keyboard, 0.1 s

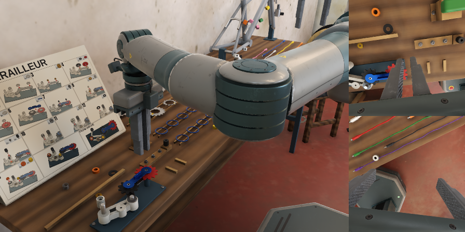R 605 314 1490, 0 100 0, 93 0 37, 128. L -82 456 703, 0 100 -1, 56 1 83, 15. Base. Camera 1323, 0 46 89, 100 0 0

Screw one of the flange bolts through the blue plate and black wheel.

L> d1 f10 w7
